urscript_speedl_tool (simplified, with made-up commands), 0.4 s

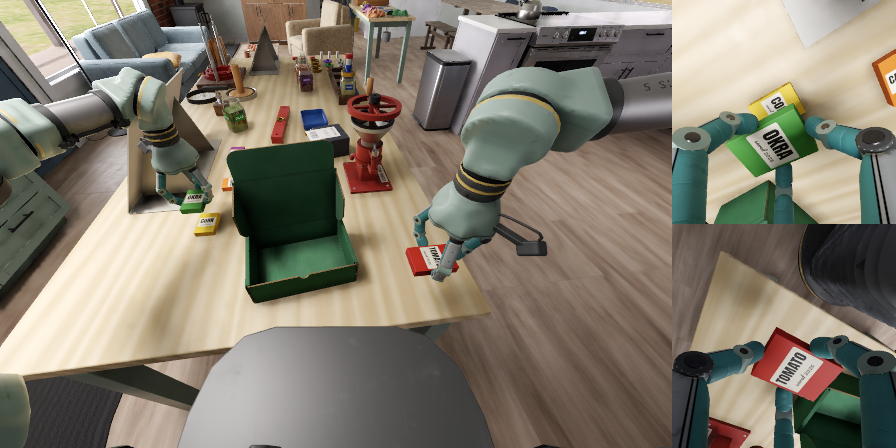R 181 351 250, 0 100 0, -99 0 -11, 51, tips 0 -29 146, 31 18 146, -31 18 146. L -361 412 483, 0 100 -1, -11 1 99, 52, tips 0 31 146, 31 -18 146, -31 -18 146. Base. Head 0 47. Camera 1297, 0 73 68, 100 0 0

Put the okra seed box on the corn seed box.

right: speedl(in_tool([0.005, 0.005, -0.002, 0.00, 0.00, 0.03]), a=5)
right: rq_move(190)
right: set_thumb([0.000, 0.000, 0.000])
right: set_index([0.000, 0.000, 0.000])
right: set_middle([0.000, 0.000, 0.000])
left: speedl(in_tool([0.002, -0.001, 0.000, 0.00, 0.00, 0.00]), a=5)
left: rq_move(188)
left: set_thumb([0.000, 0.000, 0.000])
left: set_index([0.000, 0.000, 0.000])
left: set_middle([0.000, 0.000, 0.000])
set_base([0.000, 0.000, 0.000])
set_head([0.00, 0.00])
